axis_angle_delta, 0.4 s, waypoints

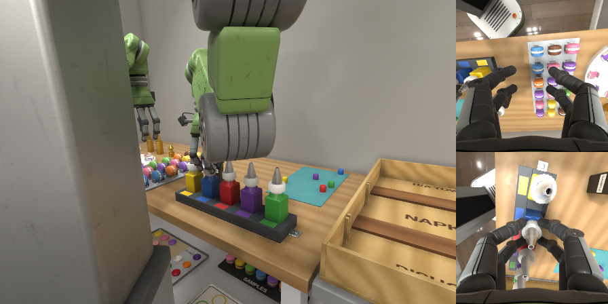R 320 -124 974, 0 0 -100, 92 -38 0, 17, tips 19 -16 146, 18 17 147, -18 17 146, -18 -18 146. L 436 101 1045, 0 0 -100, 66 75 0, 52, tips 19 34 146, 18 -34 146, -18 -34 146, -18 34 146. Base. Camera -285 -227 1170, 96 8 -25, 7 -100 -4

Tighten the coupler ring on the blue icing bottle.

right position: 0.0 0.0 0.7; rotation: 0.00 0.00 1.00 47.9; gripper: 3.0; thumb: -0.1 -0.7 0.0; index: 0.0 0.6 0.0; middle: 0.0 0.5 0.1; ring: 0.0 -0.3 0.0
left position: 0.0 -0.1 0.0; rotation: -0.12 -0.42 0.90 0.3; gripper: 5.3; thumb: 0.0 0.1 0.0; index: 0.0 0.0 0.0; middle: 0.0 0.0 0.0; ring: 0.0 0.1 0.0
base: 0.0 0.0 0.0
